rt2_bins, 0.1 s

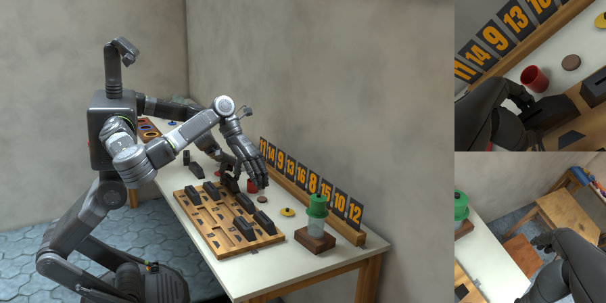R 426 -505 290, 1 1 -100, 57 -82 0, 96, tips 15 -12 123, 21 106 124, 4 106 125, -13 107 122, -28 104 102. L 447 -83 64, 0 0 -100, -97 -24 0, 27, tips 16 -25 124, 24 -67 125, 6 -67 125, -10 -43 56, -22 -42 51. Base. Camera 150 -1570 850, 17 90 -40, 98 -19 -1

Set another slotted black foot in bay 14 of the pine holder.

0 128 128 128 128 128 128 0 128 128 128 128 128 128 128 128 128 128 128 128 128 128 128 128 128 127 128 128 127 223 128 128 128 128 128 128 128 128 128 128 128 128 128 128 128 128 128 128
